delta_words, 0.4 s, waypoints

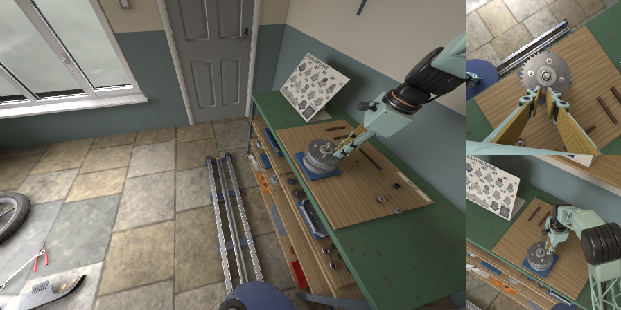R 461 498 435, -14 99 9, 49 -1 87, 19. Camera 647, 0 77 64, 100 0 0

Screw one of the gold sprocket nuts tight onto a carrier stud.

R right 0 tipaway 6 ccw 37 tipright 3
